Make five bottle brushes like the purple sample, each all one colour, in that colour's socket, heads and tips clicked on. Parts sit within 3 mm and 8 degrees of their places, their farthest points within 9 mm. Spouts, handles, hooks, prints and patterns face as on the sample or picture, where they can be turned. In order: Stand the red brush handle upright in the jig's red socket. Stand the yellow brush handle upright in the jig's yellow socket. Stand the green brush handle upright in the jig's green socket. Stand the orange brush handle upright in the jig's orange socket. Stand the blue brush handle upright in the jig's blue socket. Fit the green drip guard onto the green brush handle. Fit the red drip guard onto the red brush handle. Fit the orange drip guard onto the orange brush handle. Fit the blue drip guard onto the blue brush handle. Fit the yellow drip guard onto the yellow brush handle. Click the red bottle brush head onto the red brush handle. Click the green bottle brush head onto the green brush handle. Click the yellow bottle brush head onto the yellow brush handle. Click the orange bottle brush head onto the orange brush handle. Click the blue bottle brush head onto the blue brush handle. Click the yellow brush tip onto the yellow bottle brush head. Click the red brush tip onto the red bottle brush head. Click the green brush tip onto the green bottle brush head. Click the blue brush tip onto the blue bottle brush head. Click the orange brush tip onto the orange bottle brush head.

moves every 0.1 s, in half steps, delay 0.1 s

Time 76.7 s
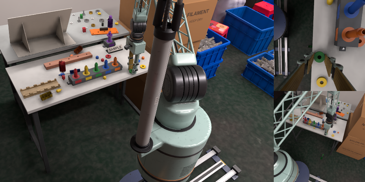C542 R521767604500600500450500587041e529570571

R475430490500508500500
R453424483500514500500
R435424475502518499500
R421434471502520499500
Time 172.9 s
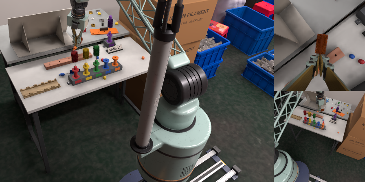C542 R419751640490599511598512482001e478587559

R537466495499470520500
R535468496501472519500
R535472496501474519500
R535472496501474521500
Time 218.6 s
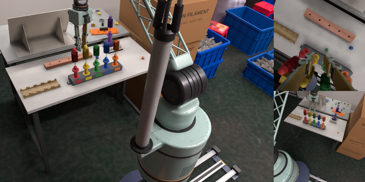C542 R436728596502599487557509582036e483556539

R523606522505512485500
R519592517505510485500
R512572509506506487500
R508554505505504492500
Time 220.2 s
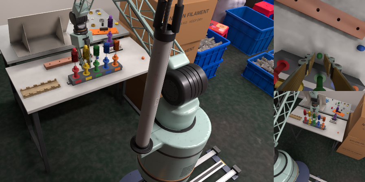C542 R441767600514598488565500576036e472588554

hold
R500502500
hold
hold
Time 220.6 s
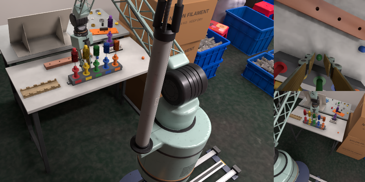C542 R441769600513598489565500576035e471589555

R500500500500500500464
hold
hold
hold
hold
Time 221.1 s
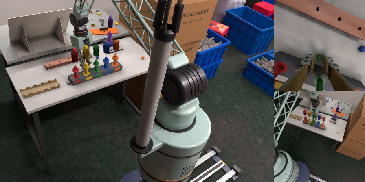C542 R441769600513598489565500576022e471589555

hold
hold
hold
hold
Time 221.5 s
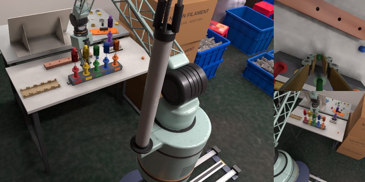C542 R441769600513598489565500576021e471589555

hold
R500484500
R500464500
R500438500
R502422499
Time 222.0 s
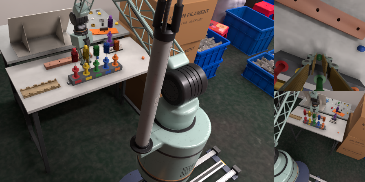C542 R441765600513599489565500576020e472587554

R504406499
R504396499
R505392496
R507392495
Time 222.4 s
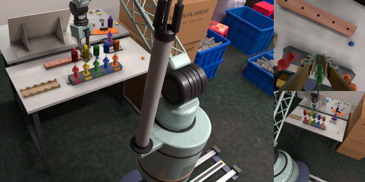C542 R442747600512599490565500576020e476573548

R509394495
R511394494
R514394491
R517394489
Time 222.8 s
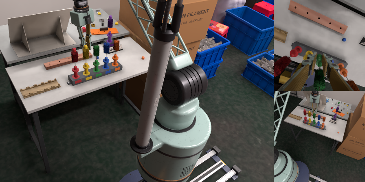C542 R443725599512599490565500576020e483558541

R525398487
R535404479
R547430472
R552458468
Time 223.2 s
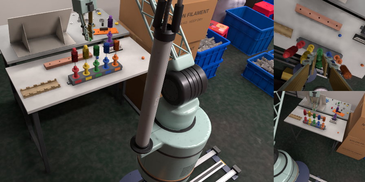C542 R448704596512599490565500576020e491544532

R547492472
R535512479
R519520489
R508516497
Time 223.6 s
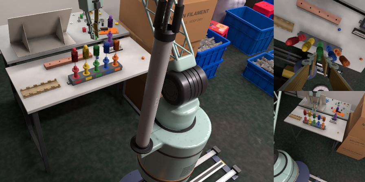C542 R458700590512599489565500576020e497537528

hold
R498504501
hold
hold
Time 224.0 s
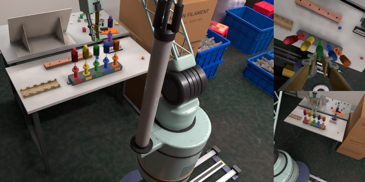C542 R459702590513598489565500576020e496538529

R500512500
R502522499
R501528502
R500526500
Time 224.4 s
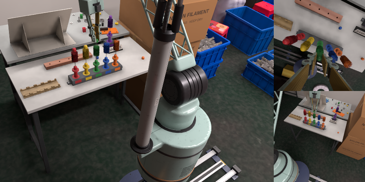C542 R458704590513598489565500576020e495539530

R500520500
R500514500
R500510500
hold
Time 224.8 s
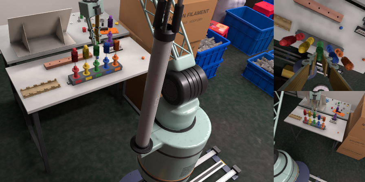C542 R459708590513598489565500576020e494541531

hold
hold
R502514499
R502522499
R500528500
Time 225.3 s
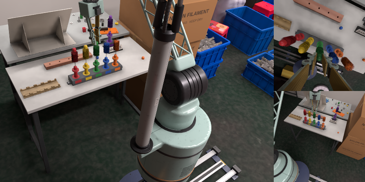C542 R459709590513598489565500576020e494541531

R499534498
R501540497
R501542497
R501540497
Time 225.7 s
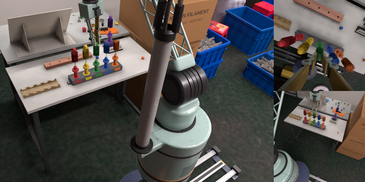C542 R458710590514598489565500576021e493542532

R501542497
hold
hold
R503520497
R503502497
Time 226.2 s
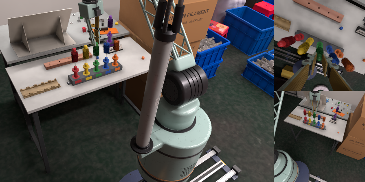C542 R458710590514598489565500576021e493543532

R503494497
R504490499
hold
R500496500
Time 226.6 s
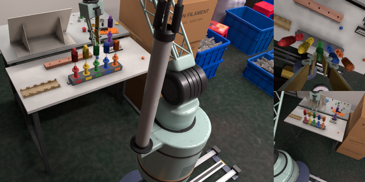C542 R459709590513599489565500576021e494541531

hold
hold
R500504500
R500510500
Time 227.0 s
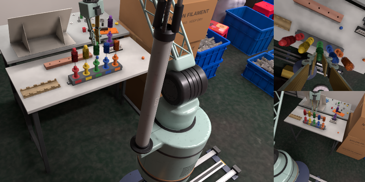C542 R459709590513598489565500576021e494541531

hold
R500504500
hold
hold
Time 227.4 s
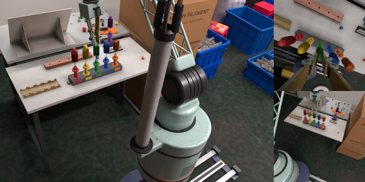C542 R459710590513598489565500576021e494542532

R500502500500500500515
hold
hold
hold
hold
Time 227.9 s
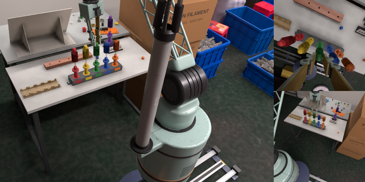C542 R459710590513598489565500576035e494542532

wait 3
R500482500
R500466506
R498458529501502502500
R493468558503506503500
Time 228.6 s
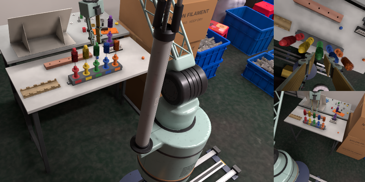C542 R459707590513598489565500576036e495540531

R492498582503510503500
R492528590504512505500
R496560587505512507500
R498576577507510506500
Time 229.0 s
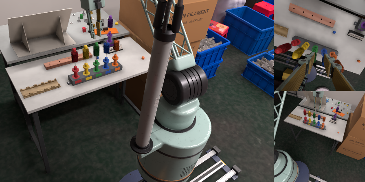C542 R457705604510599490569500572036e496545537

R499584568508510505500
R496590565511510507500
R497590563511512507500
R499590562511512507500
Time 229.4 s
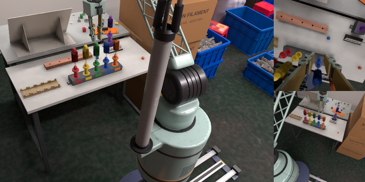C542 R456721619507599492574501567036e495559549

R499594560511512507500
R499592556511510507500
R498584548510510505500
R500576540508508505500
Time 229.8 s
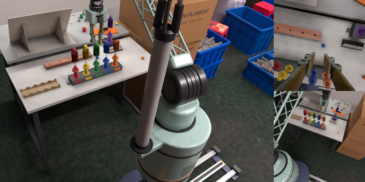C542 R456739631503600496579500561036e494573560

R499562526508506504500
R500548517
R498532505505502502500
R501518502
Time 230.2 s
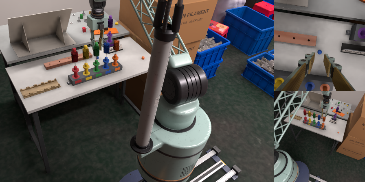C542 R456752637501600498582500557036e493583565

R502508499
hold
hold
hold
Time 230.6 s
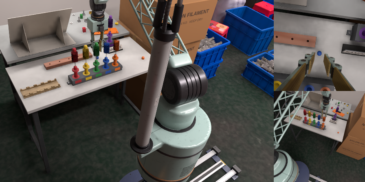C542 R456755637500600500582500557036e493584566

R498526501
R499552503
R499570503
R498562501
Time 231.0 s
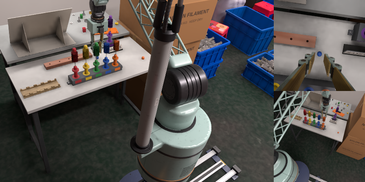C542 R456760637500600500582500557036e492588567

R499542498
R500524500
hold
hold
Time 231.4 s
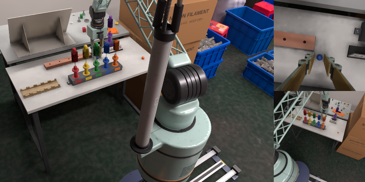C542 R456769637500600500582500557036e491595570

hold
R500500500
R500502500500500500464
hold
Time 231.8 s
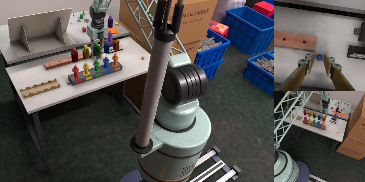C542 R456769638500600500582500557036e491595570

hold
hold
hold
hold
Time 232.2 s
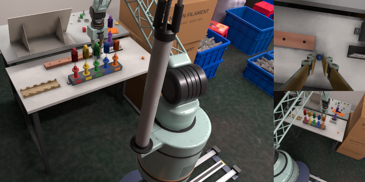C542 R456769637500600500582500557022e491595570

hold
hold
hold
hold
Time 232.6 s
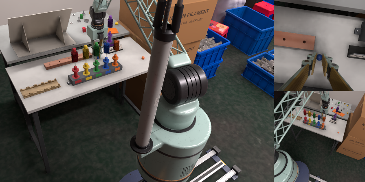C542 R456769637500600500582500557021e491595570

R500480500
R500458500
R502430495
R506416487
R513400476
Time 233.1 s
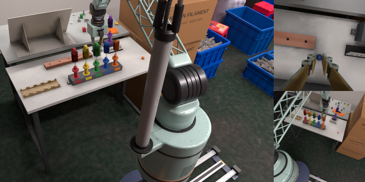C542 R456762637500600501582500557021e492588567

R517392466
R521392458
R523392453
R525394451
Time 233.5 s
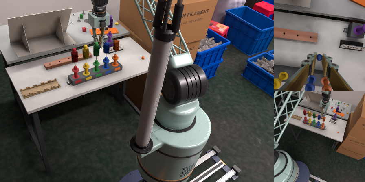C542 R459741631499600502582500557021e497569558

R525396451
R525394451
R525396451
R527398445
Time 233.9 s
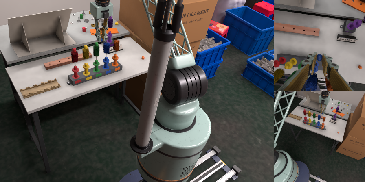C542 R464719621499600502582500557021e503550546

R531408440
R535434432
R536464429
R528498443
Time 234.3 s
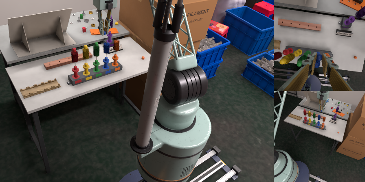C542 R470701609499600502582500557021e510534532

R520514461
R510522479
R505516490
R501508497
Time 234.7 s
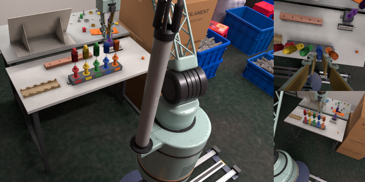C542 R475702600500600501582500557021e512530529

hold
hold
hold
R500512500
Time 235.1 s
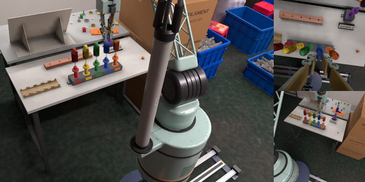C542 R475703600500600500582500557021e512531529

R499522498
R500530500
R500526500
R500520500
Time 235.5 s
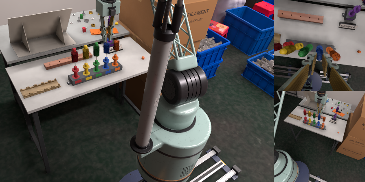C542 R475707600500600500582500557021e510533531

R500514500
hold
R500510500
hold
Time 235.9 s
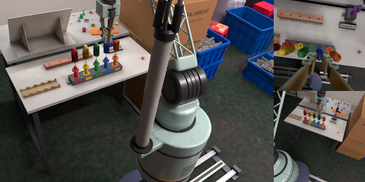C542 R475709600500600500582500557021e510534532

hold
R500516500
R500524500
R500530500
R501534497
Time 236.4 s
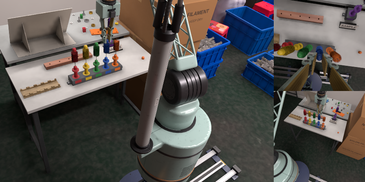C542 R475709600500600500582500557021e510534532

R501540497
R501546497
R500540500
R501542497
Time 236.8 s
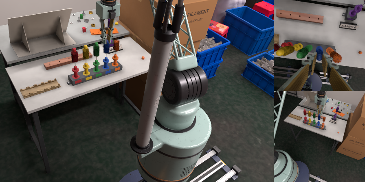C542 R475711600500600501582500557021e509535533

R501542497
hold
hold
R501522497
R501502497
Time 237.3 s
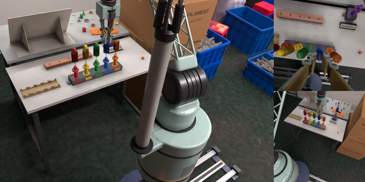C542 R475711600500600501582500557021e509535533

R501496497
R502492499
R500492500
hold
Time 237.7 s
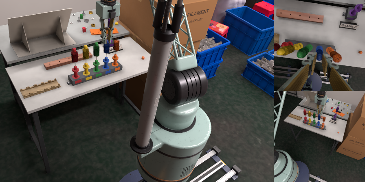C542 R475710599500600500582500557021e510535533

hold
hold
R500504500
R500510500
hold
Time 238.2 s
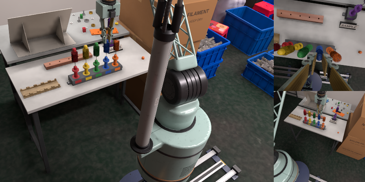C542 R475710599500600500582500557021e510534533

hold
hold
hold
R500502500500500500515
hold
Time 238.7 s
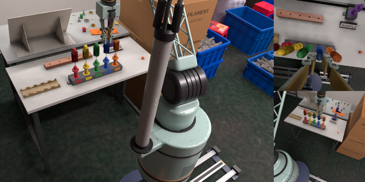C542 R475711599500600500582500557021e509535533

hold
hold
hold
hold
R500480500
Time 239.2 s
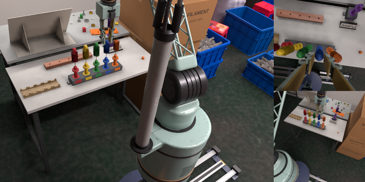C542 R475711600500600500582500557036e509535533

R506462504
R525448516
R549450535
R574464550496500501500
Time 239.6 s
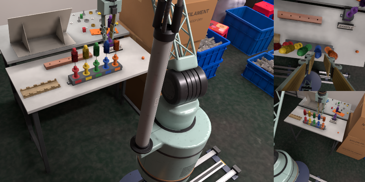C542 R477704601500600501582500557036e512532530

R588482561
R595506568
R594524566498498501500
R587542564
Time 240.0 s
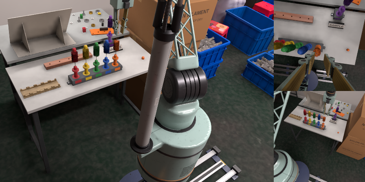C542 R493700612499600498582502557036e523532535

R582560562
R574572556
R570578553
R567582554
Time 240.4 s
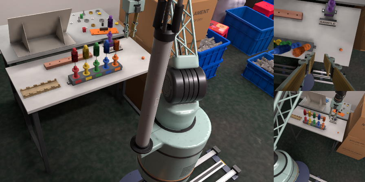C542 R512712626497600497582504558036e532541548

R568584552
R568584552
R568584552505500496500
R566584553
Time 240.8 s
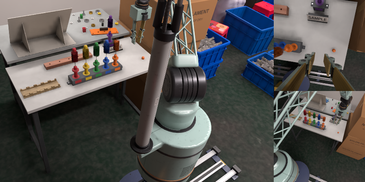C542 R526729637498600497582504558036e539554562

R563584549506502498500
R556580543508502497500
R545572535
R530560523
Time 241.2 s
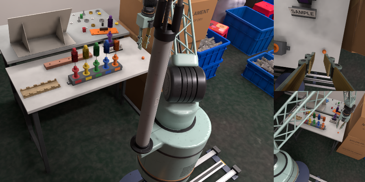C542 R538746646499600498582502557036e546568573

R519548517
R509530507
R503520501
hold
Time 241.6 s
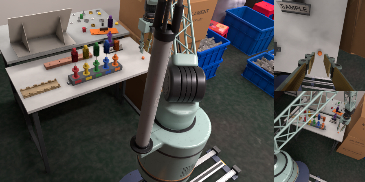C542 R542754649499600499582501557036e548576578

hold
hold
R500500500
R501506502
